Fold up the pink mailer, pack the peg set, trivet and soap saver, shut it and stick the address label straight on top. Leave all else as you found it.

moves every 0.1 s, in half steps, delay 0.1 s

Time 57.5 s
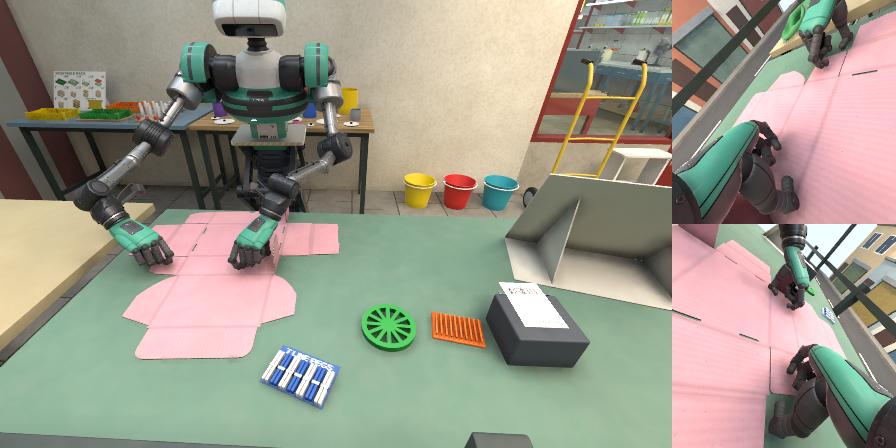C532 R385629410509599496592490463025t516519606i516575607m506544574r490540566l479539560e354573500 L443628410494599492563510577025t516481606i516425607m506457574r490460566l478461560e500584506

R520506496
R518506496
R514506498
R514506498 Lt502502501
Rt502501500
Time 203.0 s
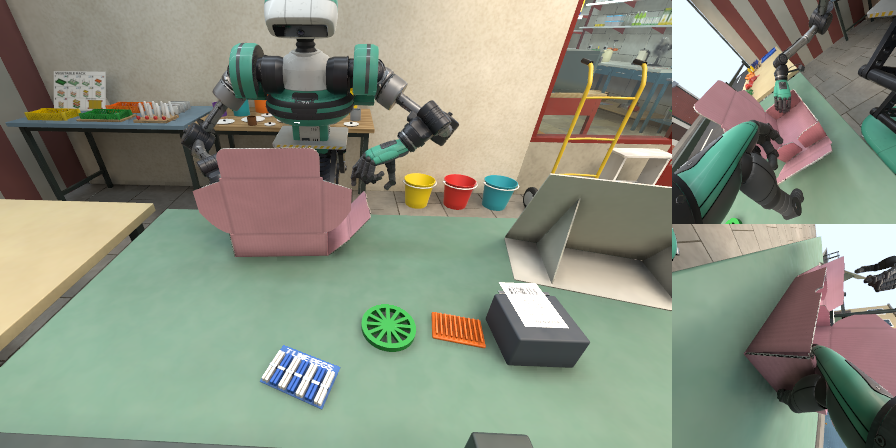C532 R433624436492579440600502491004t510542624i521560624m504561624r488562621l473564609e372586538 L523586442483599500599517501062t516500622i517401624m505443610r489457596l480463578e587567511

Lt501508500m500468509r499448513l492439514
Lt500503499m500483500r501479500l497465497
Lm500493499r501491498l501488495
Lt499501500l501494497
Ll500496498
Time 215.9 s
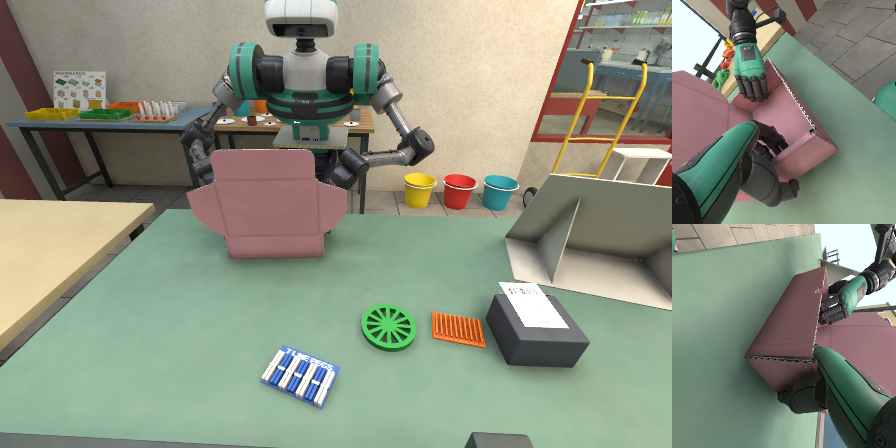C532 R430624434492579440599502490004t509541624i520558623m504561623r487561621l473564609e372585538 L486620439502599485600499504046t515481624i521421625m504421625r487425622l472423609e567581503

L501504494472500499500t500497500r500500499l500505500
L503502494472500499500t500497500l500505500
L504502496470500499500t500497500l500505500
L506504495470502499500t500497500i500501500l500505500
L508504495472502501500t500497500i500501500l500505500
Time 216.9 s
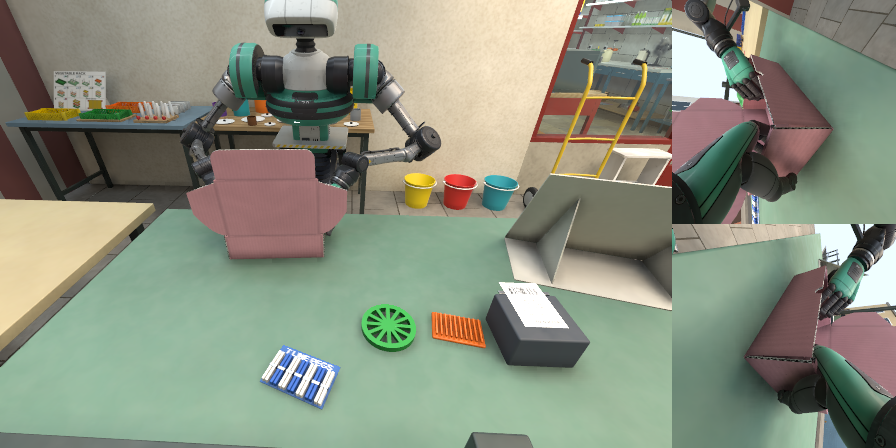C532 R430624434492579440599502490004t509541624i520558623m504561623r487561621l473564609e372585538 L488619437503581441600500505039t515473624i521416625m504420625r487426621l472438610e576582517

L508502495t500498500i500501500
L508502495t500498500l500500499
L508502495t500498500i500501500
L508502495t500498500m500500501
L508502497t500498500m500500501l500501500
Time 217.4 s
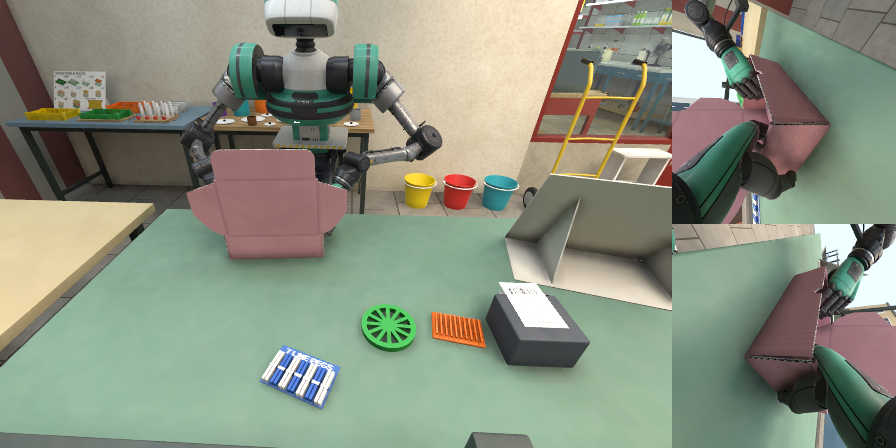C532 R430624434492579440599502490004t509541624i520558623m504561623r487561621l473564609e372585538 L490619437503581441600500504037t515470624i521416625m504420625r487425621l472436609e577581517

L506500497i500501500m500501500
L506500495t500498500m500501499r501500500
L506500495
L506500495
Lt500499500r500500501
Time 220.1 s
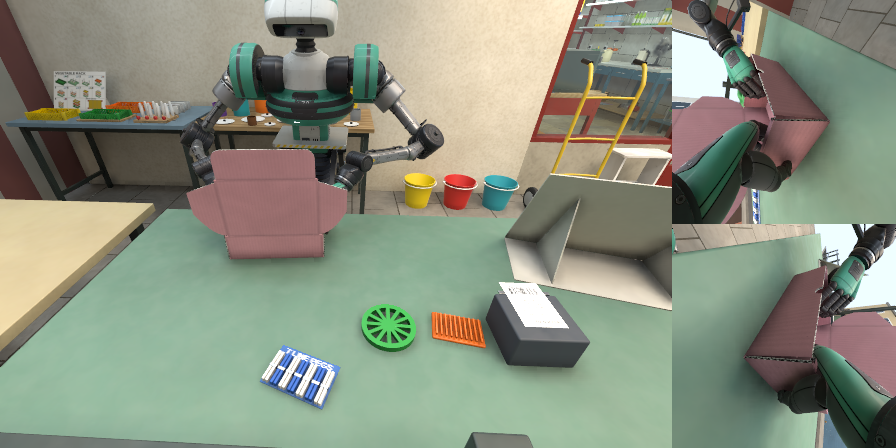C532 R430624434492579440599502490004t509541624i520558623m504561623r487561621l473564609e372585538 L491619437503581441600500505016t516454621i521422625m504424625r488427621l473425609e579580517

Lt503474486i499518496m501509498r500504500l500501500
hold
hold
Lt503474485i499516497m500509498r501505499l500502500
Ll500502500
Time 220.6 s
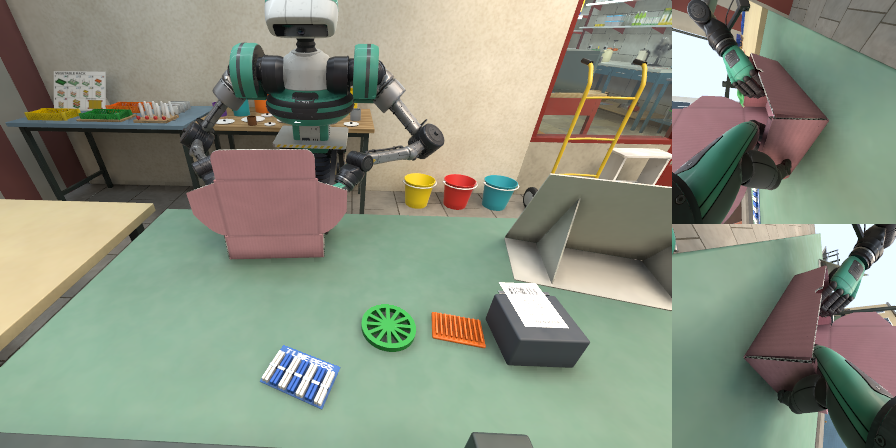C532 R430624434492579440599502490004t509540624i520558623m504561623r487561621l473564609e372585538 L492619437503581441600500505010t516452621i521426625m504427624r487428621l473425609e579580517

Li500514497r500505499l500502500
Lt503475486m500506499r500505499l500502500
Ll500502500
Ll500502500
Lt504474484i500511497m500506498l500502500
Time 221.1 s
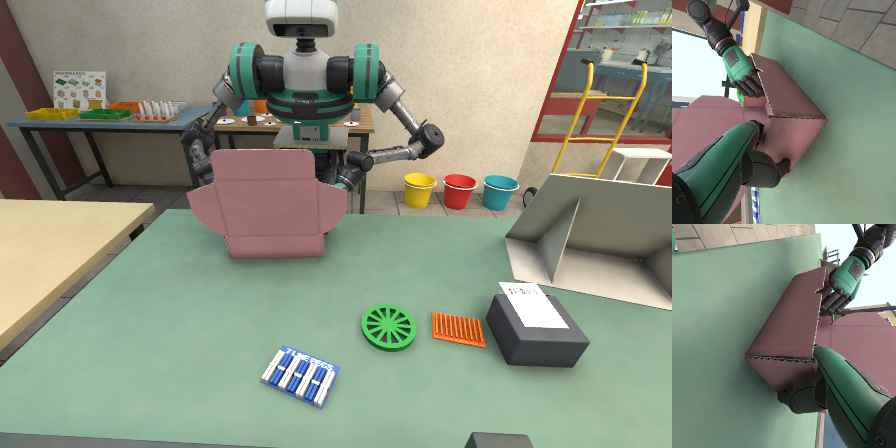C532 R430624434492579440599502490004t509540624i520558623m504561623r487561621l473564609e372585538 L492619437503581441600500505004t515450621i521431624m504430624r488431621l473428609e579580517

Lr500505499
L494502499
L494502503500498502500
L494504503l500499500
L494506501
Lr501506499
L494508499l500501500
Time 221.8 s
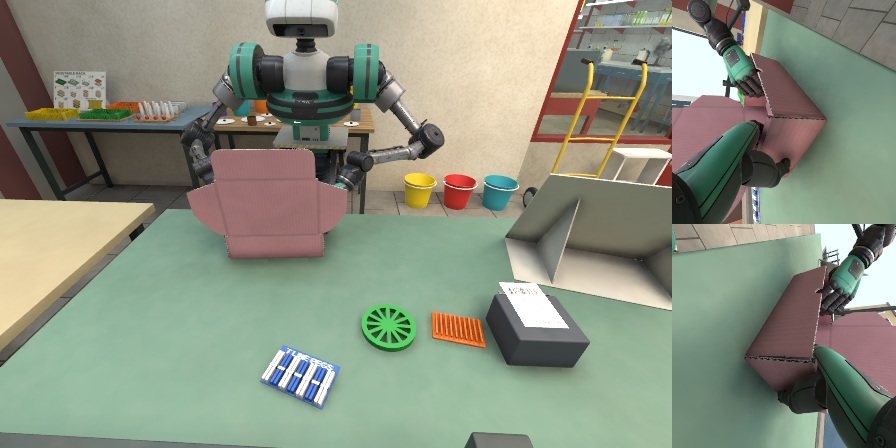C532 R430624434492579440599502490004t509540624i520558623m504561623r487561621l473564609e372585538 L492619437503581441600500506004t515450621i521431624m504431624r487430621l473429609e579580518

hold
hold
hold
L498512500t504477487i499509498
L500518500t504479489i499507499m500504499
L502522500t503481490i500506499
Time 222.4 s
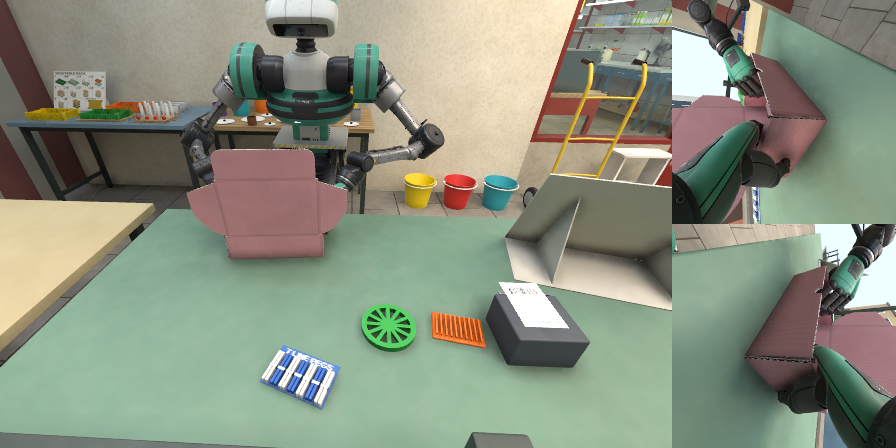C532 R430624434492579440599502490004t509540624i520558623m504561623r487561621l473564609e372585538 L492619437503580441600501506004t515450621i521431624m504431624r488431621l473430609e579580518

L500528500t504483492l500499500
L500532498t504484492i500506499m501504499r500506498
L500532498t506484492i500505499
L502532498t505484492i500507498r500503499l500501500
L502534498
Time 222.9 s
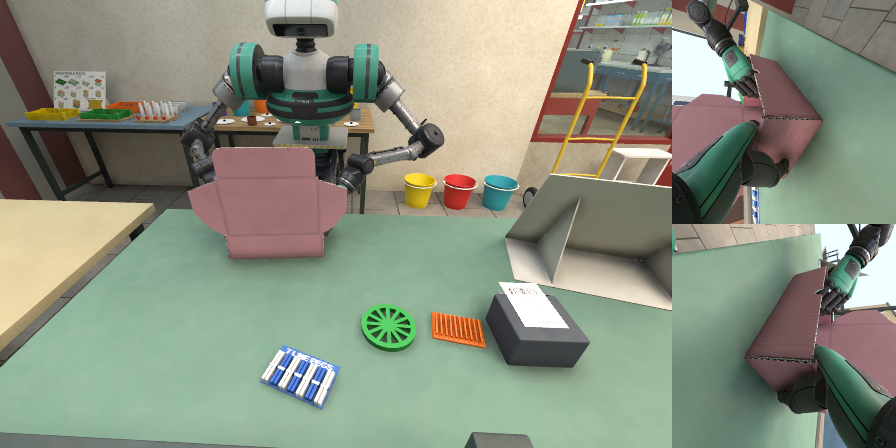C532 R430624434492579439599502490004t509541624i520558623m504561623r487562621l473564609e372585537 L492621437502580440600502505004t513450621i520431625m504430624r487431621l473429609e579580519

L502536498r501502500
L502536498i500506499
L502536498
Lt506485493
hold
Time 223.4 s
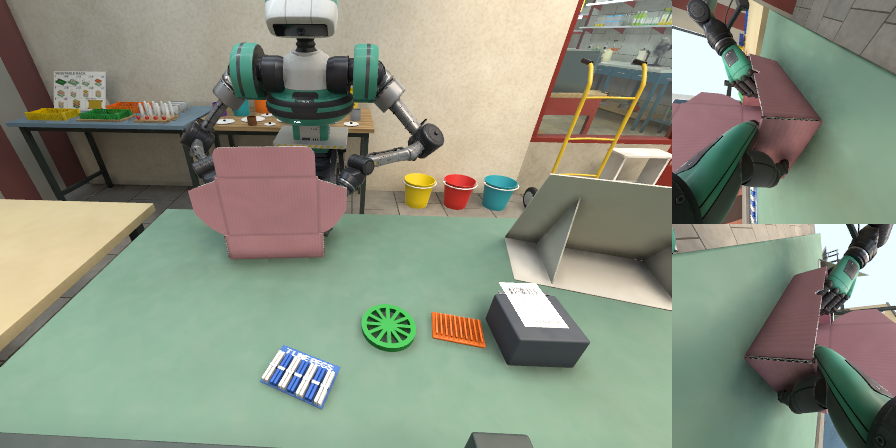C532 R430624434492579439599502490004t509541624i520558623m504561623r487562621l473564609e372585537 L492621437502581441600502506004t512450621i520431624m504430624r488430621l473429609e579581519

hold
R500518500t505514495i500496499m500499500r500499500 L502528498t503492496i500503499m500502499r500501500
R500510502t500499500i500499500m500499500r500499500 L502522500t500499500i500499500m500499500r500499500
R502506502i500501500m500501500r500501500l500501500 L502520500t500501500l500499500
R504506500t500499500i500502500m500502500r500502500l500502500 L500518500t501501500i500498500m500498500r500498500l500497500
R506502499t501499500i500503500m500503500r500503500l500503500 L498516498t501501499i500497500m500497500r500497500l500496500
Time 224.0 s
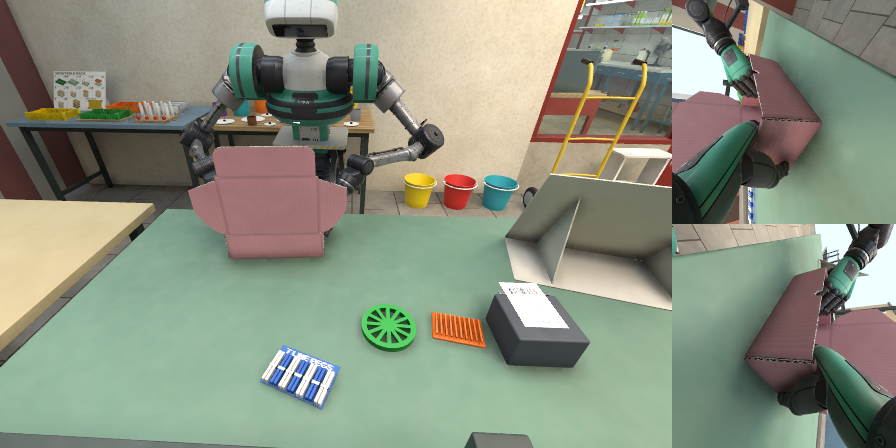C532 R430624434492580440599502490007t508538624i520559623m504562624r487562621l473565609e371585538 L492622438502582443600502506008t511453622i520431624m504430624r488429621l473429609e579581519

R506498501500500500500t501498500i500504501m500503500r500503500l500503500 L496510498498502498500t501501499i500497500m500497500r500497500l500496500
R500484502510494495500t504488500i500512502m500509501r500508500l500508500 L498492498508504503500t502515501i500491501m500491501r500492500l500492500
R494470505521486488500t506479499i501519502m500515502r500511500l500512500 L500476498519506508500t504531501i500486501m500486501r500487500l500489500
R488458505527482485500t506475498i501522501m500518501r500515500l500514500 L498462496527508511500t504533501i500486501m500488501r500488500
R486458505529482485500t503486499i501513500r500511500l499511500 L496458498529508511500t502518501i500493500m500494500r500495500
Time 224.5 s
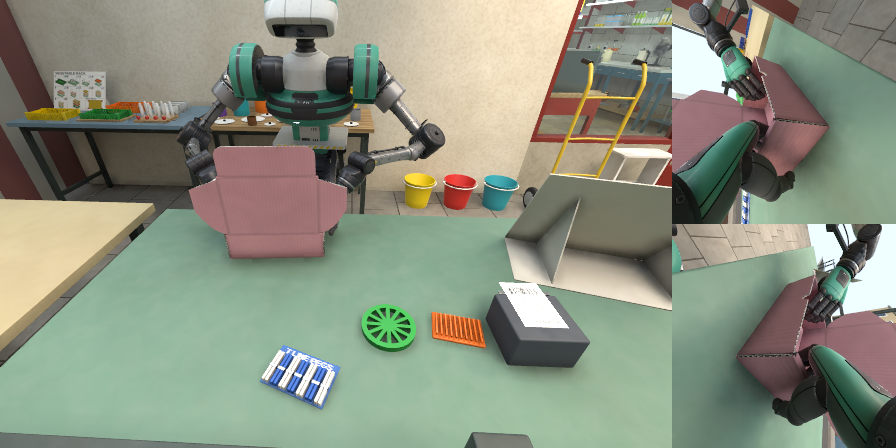C532 R430620435500585447600498496039t513522624i521576625m504575625r487574622l473577609e370583535 L491619438498587450600504503045t514477623i520417625m504417625r488417622l472417609e579580516

R488452505531488489500t501495500i500504500m500505500r500505500l499505500 L496452500531504505500t500504501i500499500m499500500r500501500
R492444505534494495500t500501501i500498500m500499500l499500500 L498446502532500501500t500498501i500503500m500503500r500503500l500502500
R496438504536500501500i500497500m500497500l500499500 L500440504534498499500i500504500m500504500r500504500
R499436506539504504500i500497500 L503440510534496497500i501504500m500504500r500503500
R494438519538508502500 L504444520532492499500i501504500m500503500
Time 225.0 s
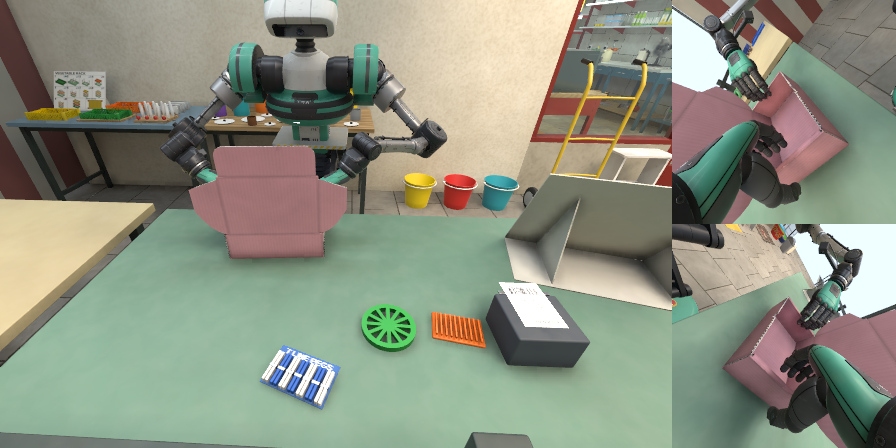C532 R429606437509596474600492502053t515513624i521582625m504581625r487581622l472583609e370577524 L490606440494597476600507502055t515487624i521416626m504417625r488418622l473417609e577575507

R491442529534510501500 L507450527530490501500i500503500m500502500
R490464525520508500500 L506468522520492502500
R497486510508504501500
hold
hold
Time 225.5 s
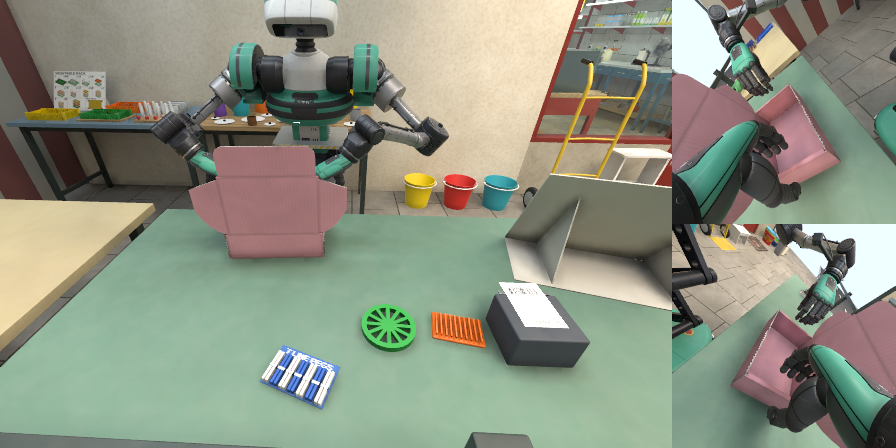C532 R427597443507599492600493495052t515513624i521581625m504581625r487581622l472583609e370573519 L491598445494600493599506508052t515487624i521420626m504419626r488419622l473417609e577572503

hold
hold
L500498502
L498498504
hold
hold
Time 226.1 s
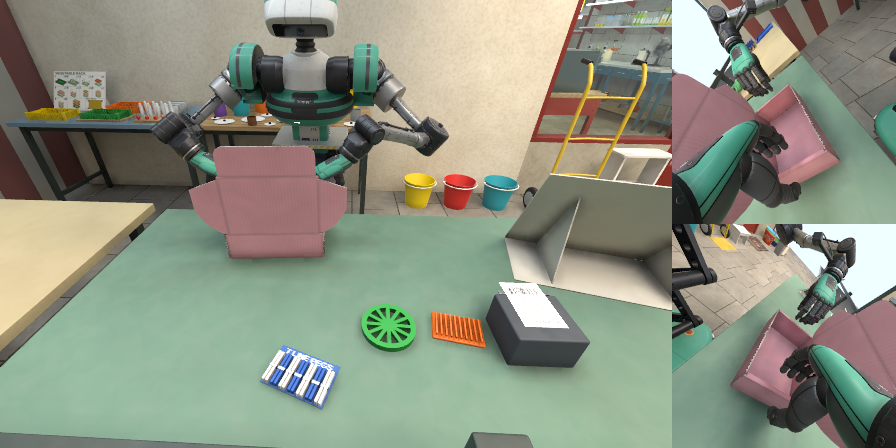C532 R427597443507600492600493495052t515513624i521581625m504581625r487581622l472583609e370573519 L491598445494600493599506508052t515487624i521420626m504419626r488419622l473417609e577572503

hold
L525502508500484498500t500505500i500495500m500495500r500495500l500495500
L548504516500470496500t500511500i500489500m500490500r500490500l500492499
L562506520498462496500t500516500i500485500m500485500r500485500l500490498
L562506520498460498500t500517500i500483500m500483500r500487500l500489496
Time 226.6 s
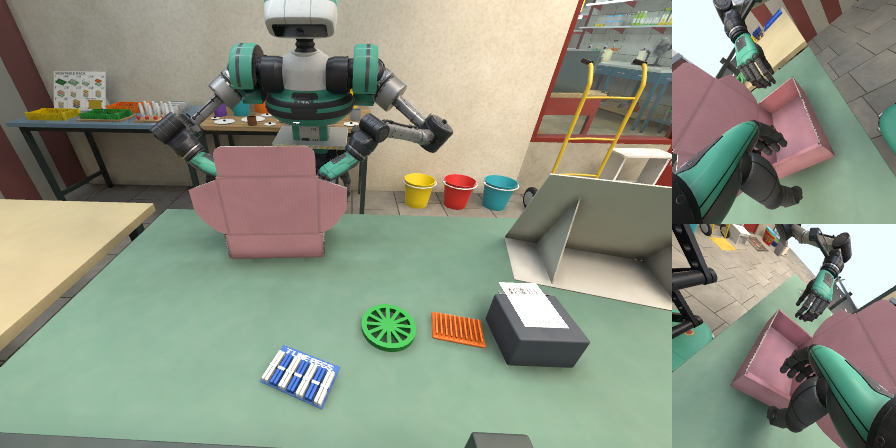C532 R427597442507600493600493495052t515513624i521581625m504581625r487581622l472583609e370573519 L497598447497600492598504522067t515494625i521411626m504412626r488411622l472410609e581571508

L562506518500460498500t500513499r500488500l500490496
R498500500 L560506514500462496500l500493497
L563508508500462496500i500499500
L566508502500462496500m500499500
L570506493500462496500
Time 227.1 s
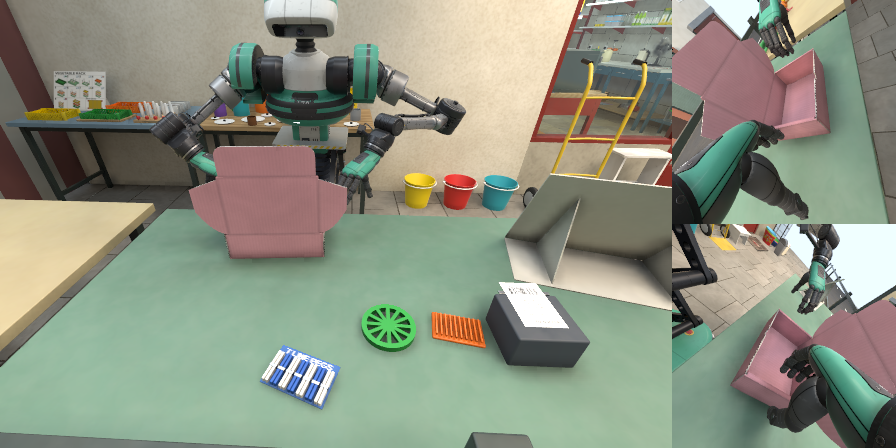C532 R427597443507599493600493495052t515513624i521581625m504581625r487581622l472583609e370573519 L514600450502600491584503554096t515510624i521397625m504397626r488396622l472399604e595560522

L573506485500462496500
L580508470500460496500
L584508456500460496500
L587508444500462496500
L590508437498462496500
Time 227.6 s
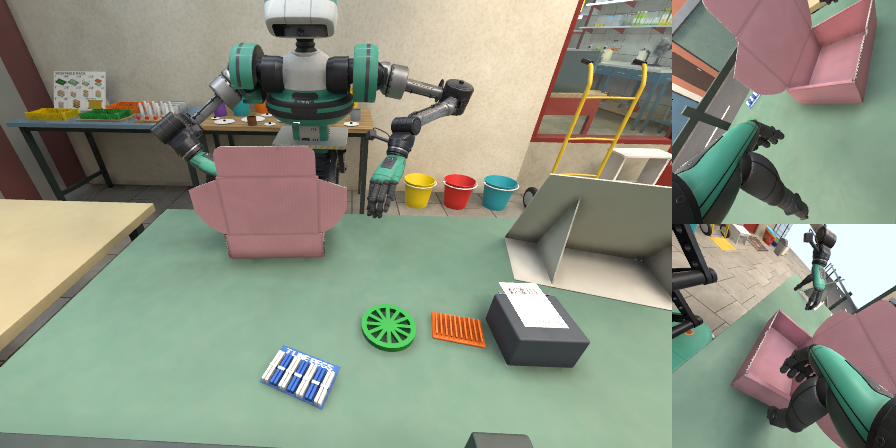C532 R427597443507599492600493495052t515513624i521581625m504581625r487581622l472583609e370573519 L534602443508600494560500580096t515510624i521397625m504397626r488396622l472399604e601546528

L592510435498462496500
L592510433498462496500
L590508433500462496500
L590508433500460496500
L590510433500460496500
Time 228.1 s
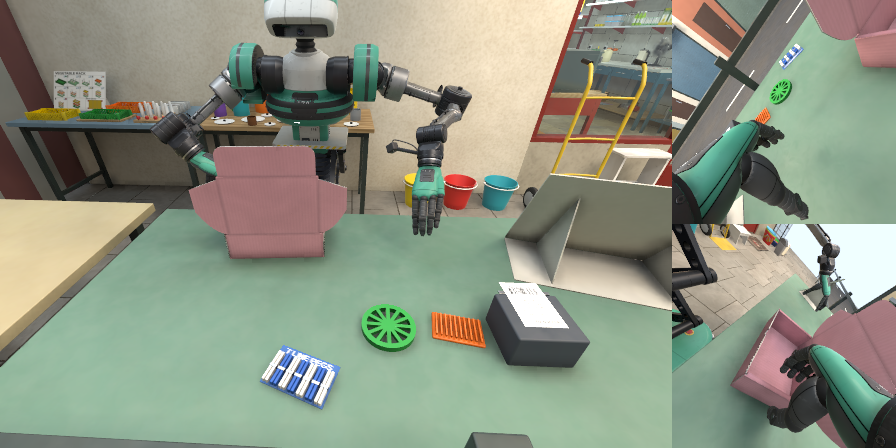C532 R427597443507599492600493495052t515513624i521581625m504581625r487581622l472583609e370573519 L557605426512599497530499595096t515510624i521397625m504397626r488396622l472399604e599550527

L592510435497462494500
L592510435497462494500
L592510435497462494500
L590510433500462496500
L590508433500462496500
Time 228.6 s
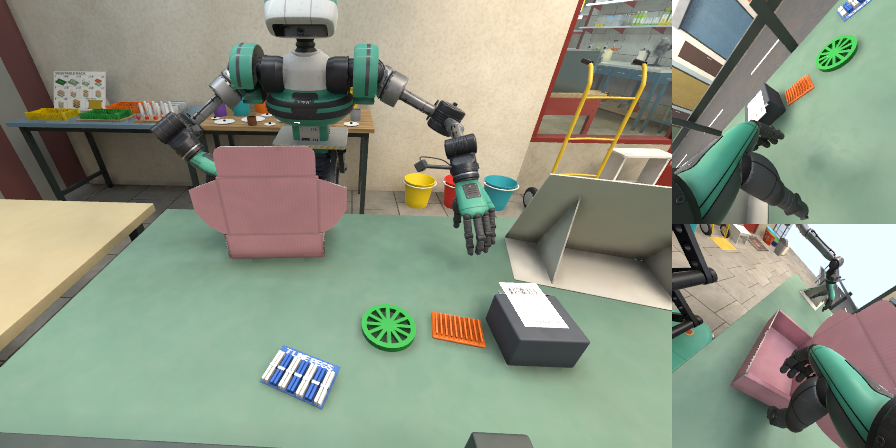C532 R427597443506600492600493495052t515513624i521581625m504581625r487581622l472583609e370573519 L581608410515599501496499600096t515510624i521397625m504397626r488396622l472399604e593561518

L592508433497460494500
L587510438497464494500
L555506461498478496500
L519500484500492496500
hold
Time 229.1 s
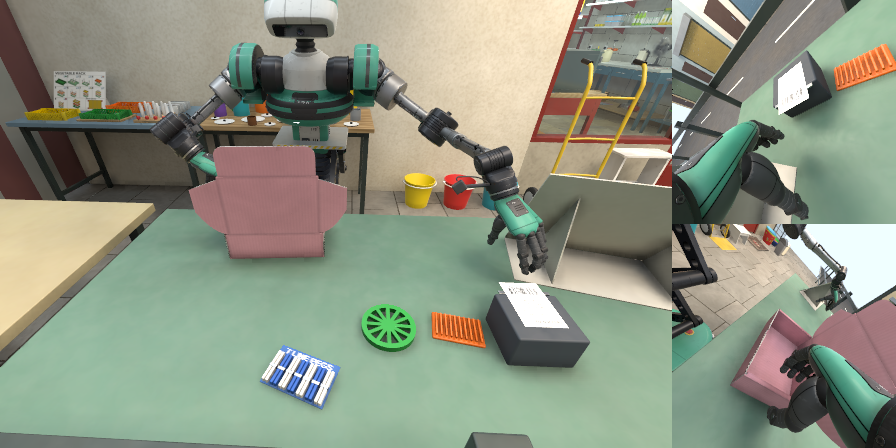C532 R427597442506600493600493495052t515513624i521581625m504581625r487581622l472583609e370573519 L600610396515599506469499595096t515510624i521397625m504397626r488396622l472399604e582564502

hold
hold
hold
B500500499
B499501496
B497502492
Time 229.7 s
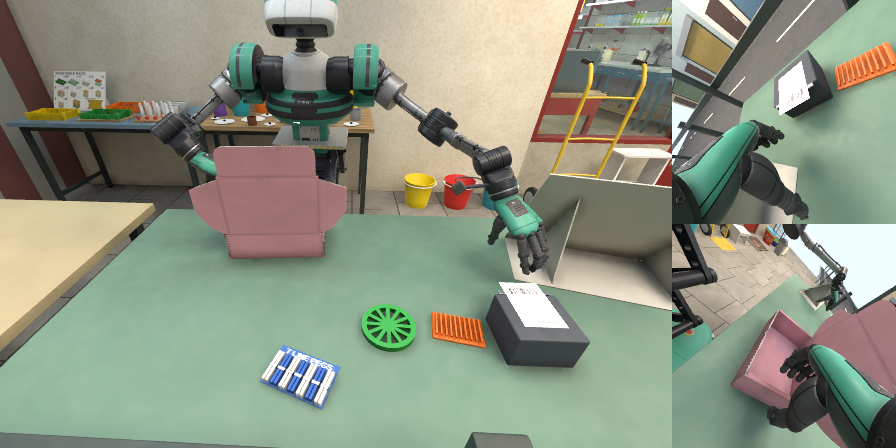C532 R427597443507600493600493495052t515513624i521581625m504581625r487581622l472583609e370573519 L599610396517598506470500595096t515510624i521397625m504397626r488396622l472399604e582564502

B495503488
B495503485
B495503484
B495503486
B496503489
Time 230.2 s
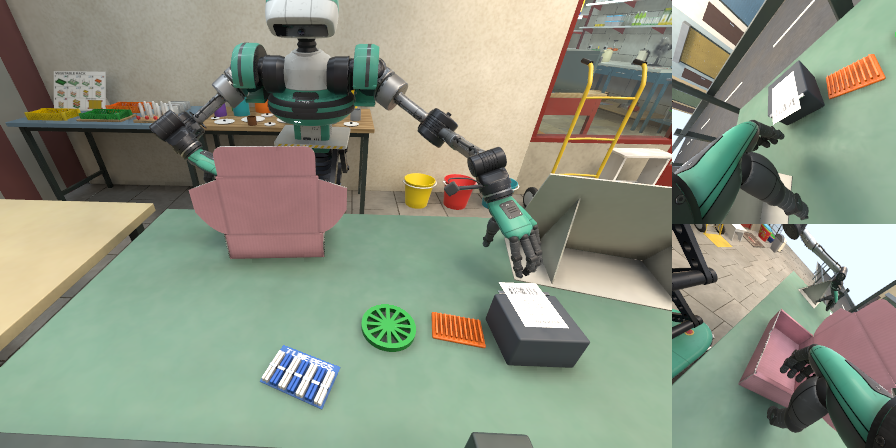C532 R424597447506599492599493491052t515513624i521581625m504581625r487581622l472583609e370573525 L594610393517598505474500596096t515510624i521397625m504397626r488396622l472399604e581564499

B498502493
hold
hold
B500500499
B499500498
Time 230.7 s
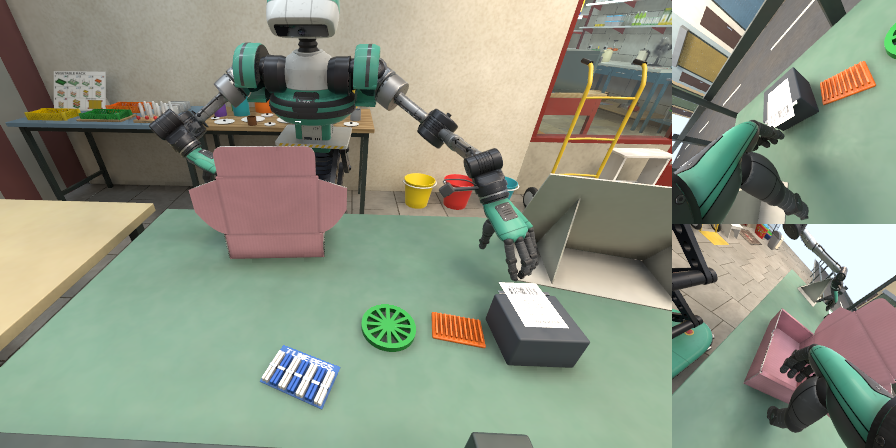C532 R422597449506600492599493489052t515513624i521581625m504581625r487581622l472583609e370573529 L591610391517598505476500597096t515510624i521397625m504397626r488396622l472399604e580564498

B499500498
B499501497
B499501496
B498501496
B498501496
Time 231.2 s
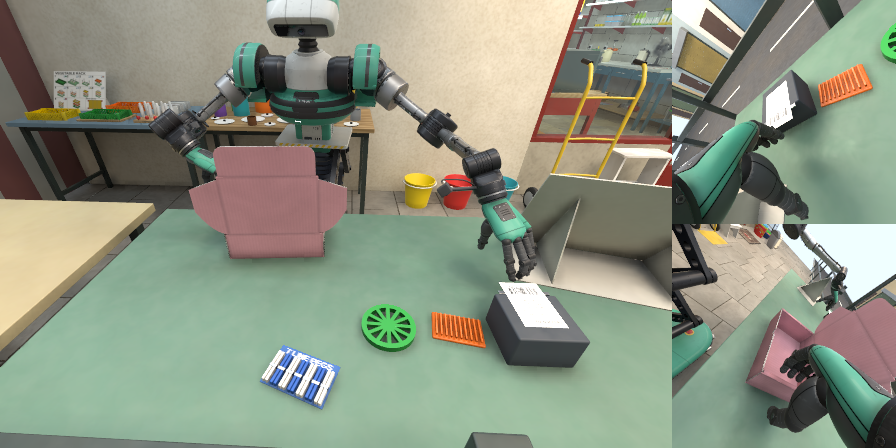C532 R421597450506600492599493488052t515513624i521581625m504581625r487581622l472583609e370573530 L590610391517598504477500597096t515510624i521397625m504397626r488396622l472399604e580564497

B498501495
B498501494
B498501493
B498502493
L500500500 B498502493
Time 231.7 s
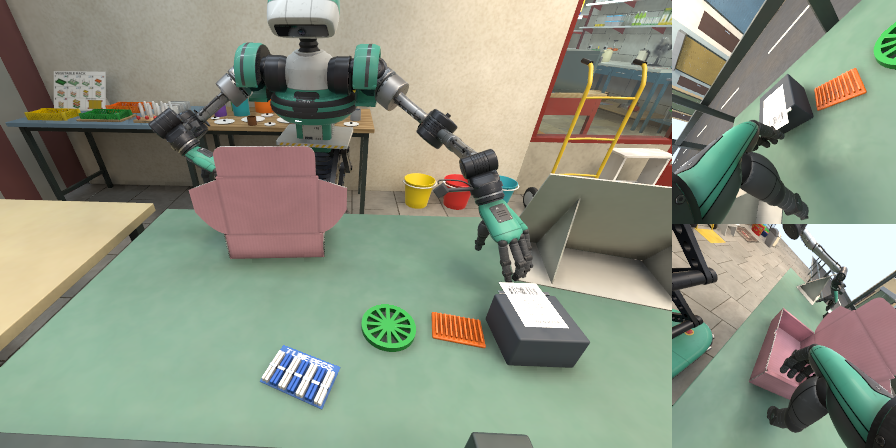C532 R420597452506600492599493486052t515513624i521581625m504581625r487581622l472583609e370573533 L587610389517598504479500598096t515510624i521397625m504397626r488396622l472399604e579564496

B497502493
B497502492
B497502491
B497502491
B497501491
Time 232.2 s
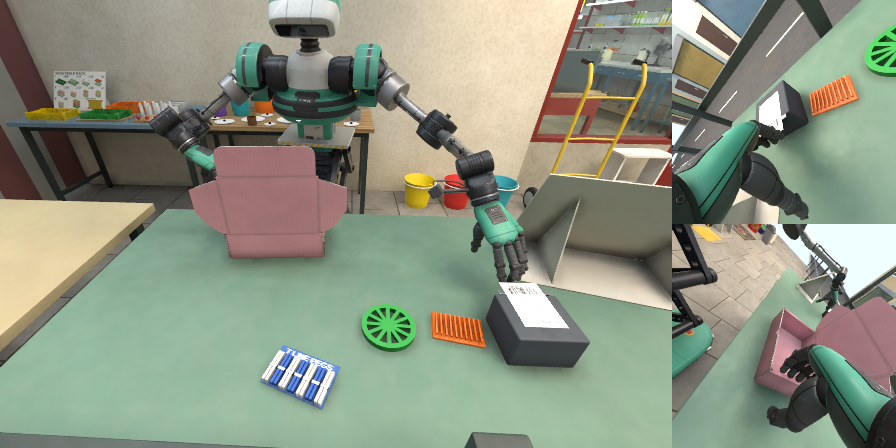C532 R418597455506600492598493483052t515513624i521581625m504581625r487581622l472583609e370573537 L584610388517598504481500598096t515510624i521397625m504397626r488396622l472399604e579564495

B497502491
Li500498499m501497499 B497502490
Lm502496499 B497502490
Li501496499m502494499 B497502490
Li501496499m503491499 B497502490
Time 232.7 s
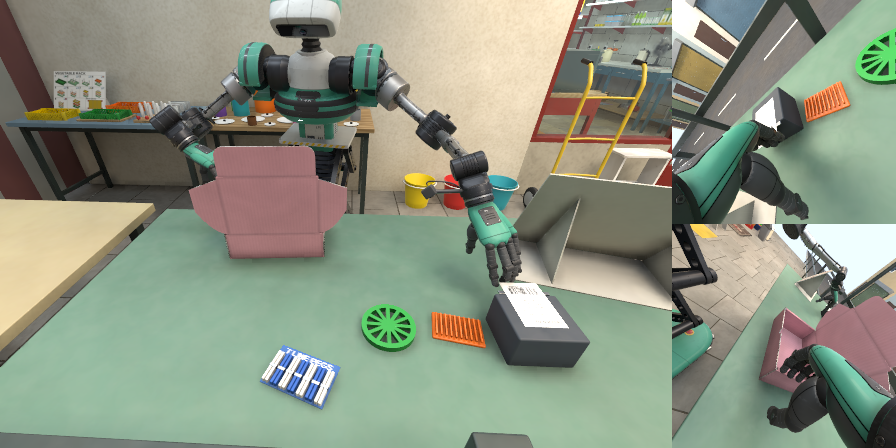C532 R416597458505599491598493480052t515513624i521581625m504581625r487581622l472583609e371573542 L580610386518598503484500599093t515510624i520400626m502403626r488397622l472399604e578564493

L495504495501502502500m504489499 B497502490
Li500499500m504487499r500498499 B497502490
Lm505484498 B497502490
B497502491
Lm499501500 B497502492
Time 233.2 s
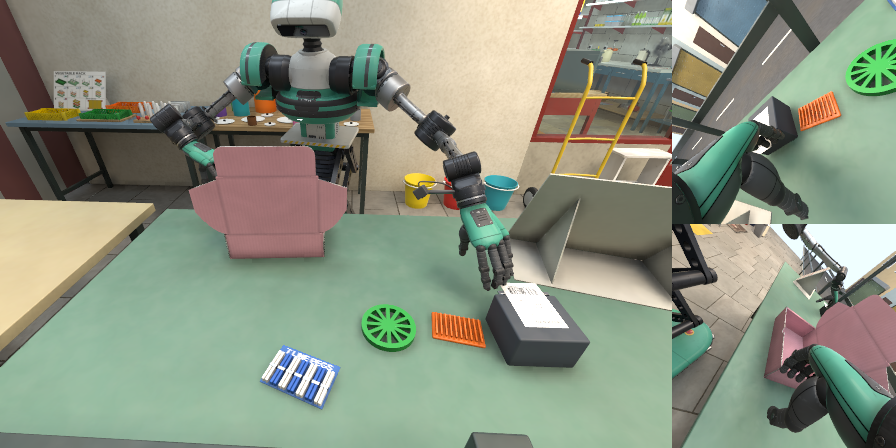C532 R413597462505599491597493477052t515513624i521581625m504581625r487581622l472583609e371573547 L574609384518598502487501599096t515510624i521397625m506393625r487396621l472399604e576564491

Lm497506501 B496502492
Lr501501501 B497502492
B497502492
B497502492
B497501493
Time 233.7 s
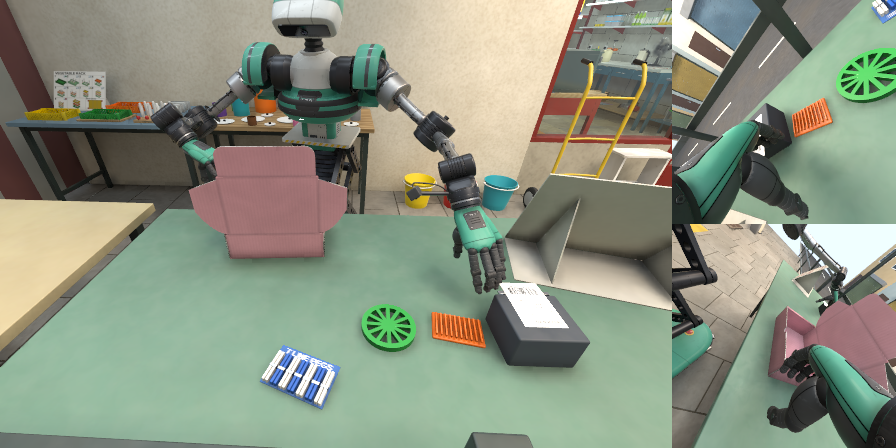C532 R412597465505599491596493474052t515513624i521581625m504581625r487581622l472583609e372573552 L570610382517598502491500600096t515510624i521397625m504396625r488396622l472399604e575564489

B498501493
B498501493
B498502493
B498501495
B498501495
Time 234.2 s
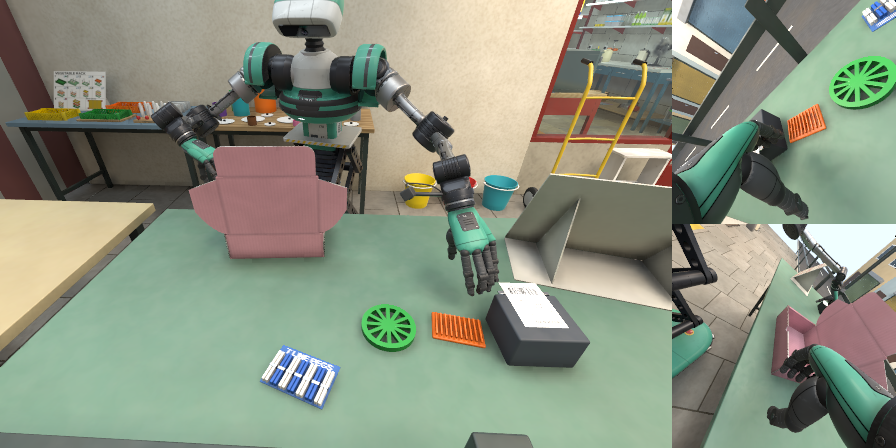C532 R410597468505599491596493471052t515513624i521581625m504581625r487581622l472583609e373573556 L566610381517598501493500600096t515510624i521397625m504396625r488396622l472399604e574564488

B498501496
B499501496
B499501497
B499501497
B499501498
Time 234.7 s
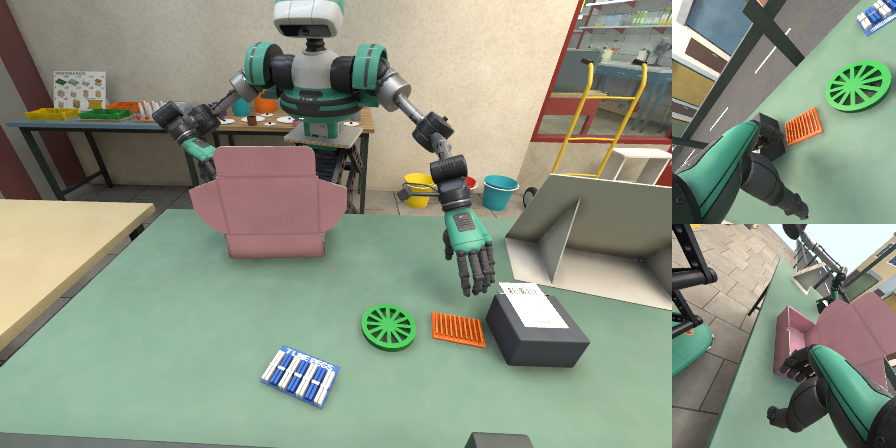C532 R409597470504599491595493470052t515513624i521581625m504581625r487581622l472583609e373573558 L564610381517598501495500600096t515510624i521397625m504396625r488396622l472399604e574564487

B500500498
hold
B498501495
B494504483
B488507467
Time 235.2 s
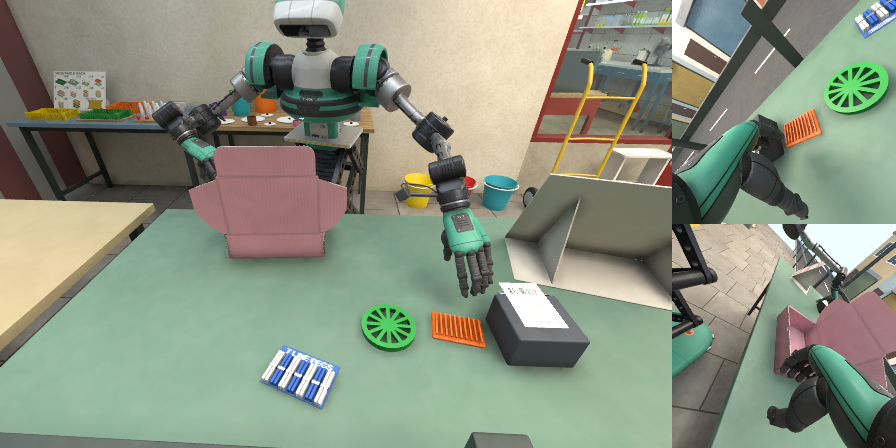C532 R409597471504600491595493469052t515513624i521581625m504581625r487581622l472583609e374573559 L563610380517598501496500600096t515510624i521397625m504396625r488396622l472399604e574564487

B486509458
B487509462
B493506477
B500506486
B508512479
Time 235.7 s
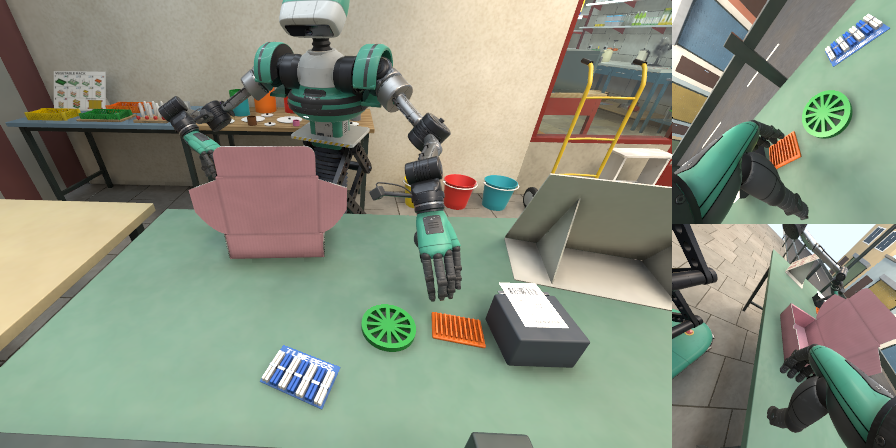C532 R404597485503599490591493458052t515513624i521581625m504581625r487581622l472583609e379573576 L547609377517598499507500600096t515510624i521397625m504396625r488396622l472399604e569564481

B515521462
B521530447
B525536437
B528540430
B529539429
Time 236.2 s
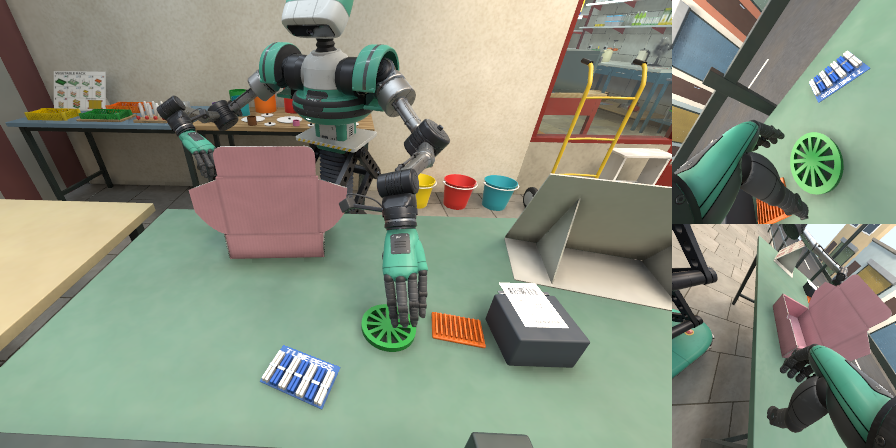C532 R398597485502599490584493446052t515513624i521581625m504581625r487581622l472583609e387573580 L524610358517598496521500598096t515510624i521397625m504396625r488396622l472399604e562564459

B527537433
B523532442
B518525456
B511516473
hold
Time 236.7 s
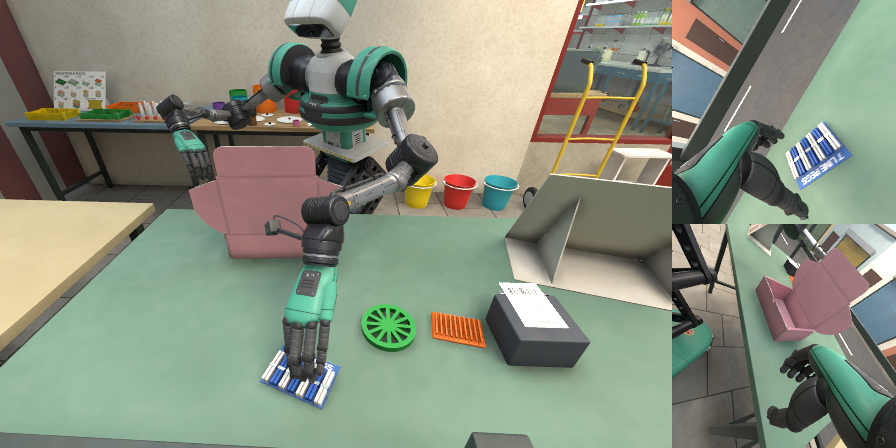C532 R390597487500600490570493429052t515513624i521581625m504581625r487581622l472583609e399573583 L485611337516598493542499591096t515510624i521397625m504396625r488396622l472399604e544564427

hold
hold
hold
hold
hold
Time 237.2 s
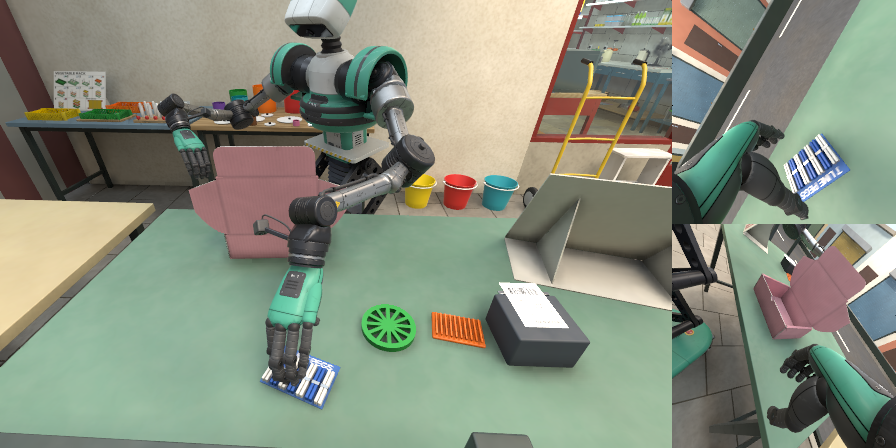C532 R389597489500599490569493428052t515513624i521581625m504581625r487581622l472583609e400573583 L482610336516598493544500590096t515510624i521397625m504396625r488396622l472399604e542564425

hold
hold
hold
hold
L493500502
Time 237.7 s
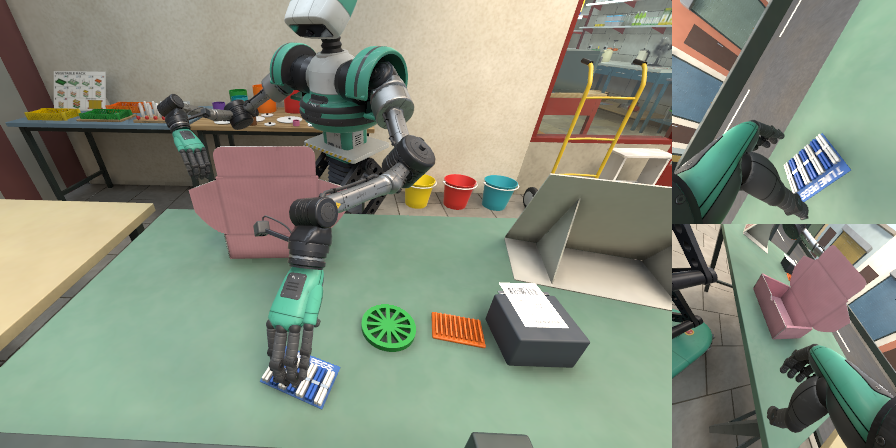C532 R389597488500599490569493428052t515513624i521581625m504581625r487581622l472583609e400573583 L482610336516598493543500590096t515510624i521397625m504396625r488396622l472399604e542564425

L487498502
L489498504
hold
L499500502
hold
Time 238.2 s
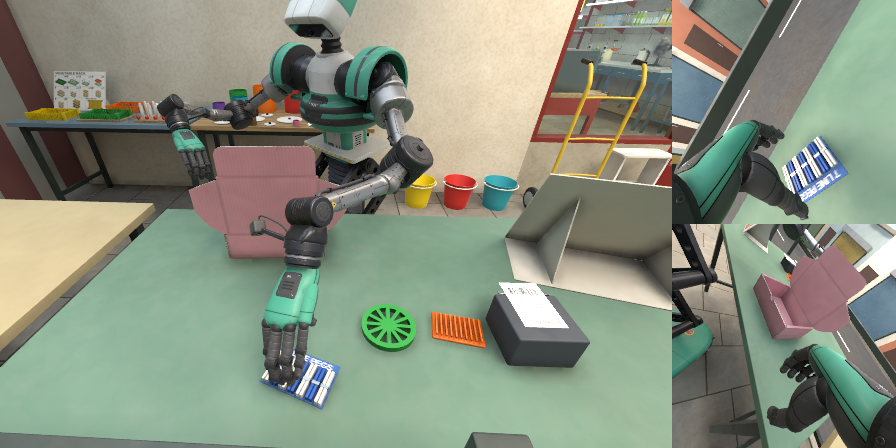C532 R389597488500600490569493428052t515513624i521581625m504581625r487581622l472583609e400573583 L480610336516598493543500590096t515510624i521397625m504396625r488396622l472399604e541564425

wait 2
L502526507496496502500
L504552511495492503500
L504560511496492502500
L502546504
L500534503
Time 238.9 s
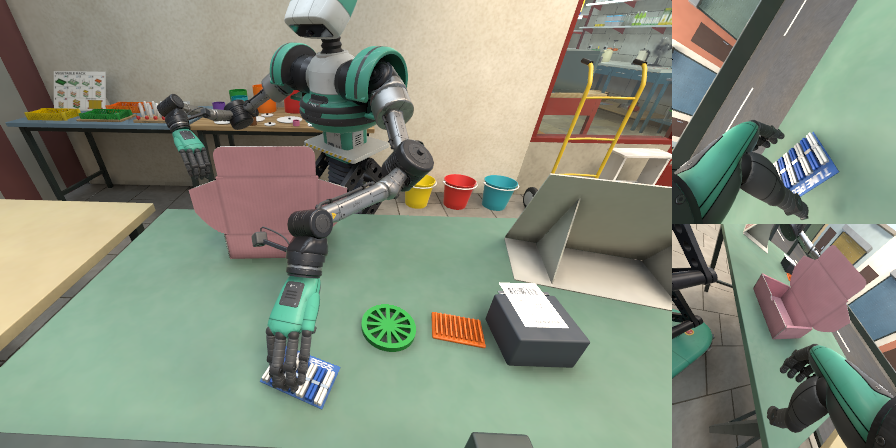C532 R389597488500600490569493428052t515513624i521581625m504581625r487581622l472583609e400573583 L481618338515598491540502592096t515510624i521397625m504396625r488396622l472399604e542567426

L500526500
L500522500
L500516500
L502510501
hold
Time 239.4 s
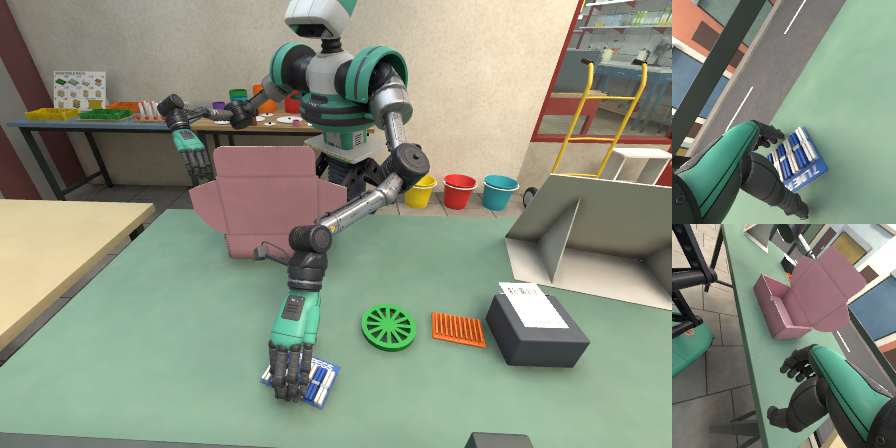C532 R389597488500600490569493428052t515513624i521581625m504581625r487581622l472583609e400573583 L481625338515598491539503592096t515510624i521397625m504396625r488396622l472399604e541569427

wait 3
L500498500
hold
L500496500
hold
L500498500
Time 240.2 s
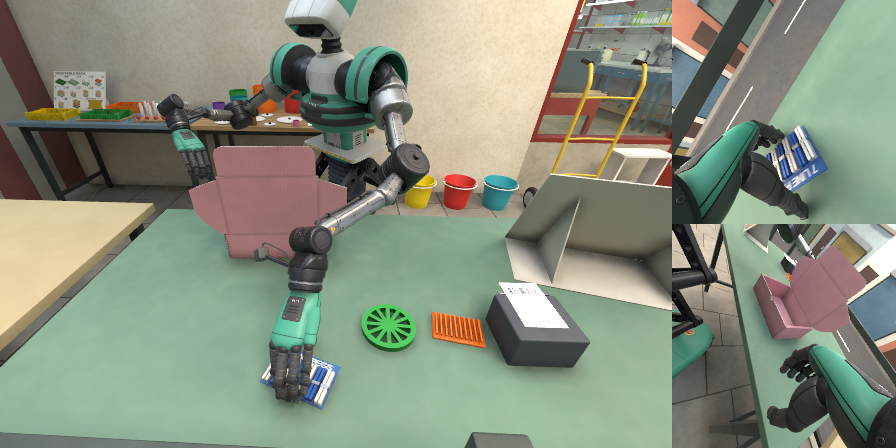C532 R389597488500600490569493428052t515513624i521581625m504581625r487581622l472583609e400573583 L481625338515598491539503592096t515510624i521397625m504396625r488396622l472399604e541570427

hold
hold
L500504500
L500506500
L500506500
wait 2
